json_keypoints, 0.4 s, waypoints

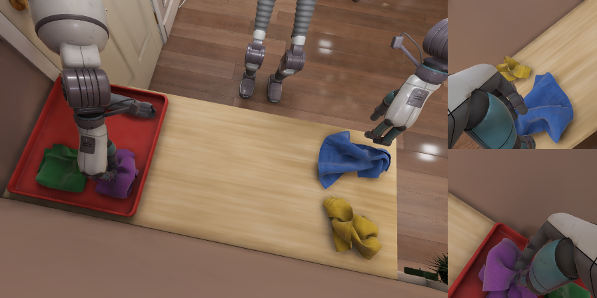R 870 -493 66, 6 -4 -100, 100 -8 6, 0, tips 21 52 153, 29 69 154, 3 61 154. L 645 234 117, 0 1 -100, -99 17 0, 38, tips 21 -29 153, 30 -87 154, 6 -87 155. Base. Camera 980 -177 765, -29 -1 -96, -14 99 3
{"right": {"points": [863.3, -488.5, 186.2, 860.2, -492.5, 65.9, 880.1, -494.0, 67.1], "thumb": [21.0, 51.9, 153.1], "index": [29.1, 69.4, 154.1], "middle": [3.5, 60.8, 153.9]}, "left": {"points": [645.3, 233.2, 237.4, 616.5, 238.8, 117.5, 673.4, 228.9, 117.3], "thumb": [21.1, -29.0, 153.3], "index": [29.7, -87.1, 154.4], "middle": [5.6, -87.2, 154.6]}, "base": [0.0, 0.0, 0.000]}

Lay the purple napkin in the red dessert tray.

{"right": {"points": [862.5, -489.9, 179.1, 855.3, -492.3, 58.9, 875.2, -493.8, 59.4], "thumb": [26.1, 85.8, 137.0], "index": [28.9, 47.7, 144.2], "middle": [6.6, 49.9, 147.8]}, "left": {"points": [645.2, 233.3, 237.6, 616.3, 238.9, 117.7, 673.4, 228.9, 117.5], "thumb": [20.9, -28.6, 153.3], "index": [29.7, -86.5, 155.1], "middle": [5.7, -86.9, 154.6]}}
